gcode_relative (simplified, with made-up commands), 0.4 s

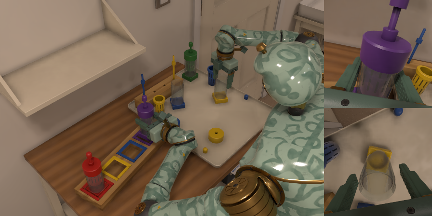R 503 -379 106, 1 0 -100, -96 29 -1, 72. L 607 -2 123, 98 -17 -14, -17 -99 0, 54. Base. Camera -66 707 1017, 48 -58 -66, -79 -61 -4

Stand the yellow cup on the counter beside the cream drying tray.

T1 G91 G1 X0.2 Y0.1 Z-1.8 A0.0 B0.2 C0.0 S44.2
T2 G91 G1 X1.9 Y-0.1 Z-24.4 A-0.1 B-0.3 C-0.1 S44.1
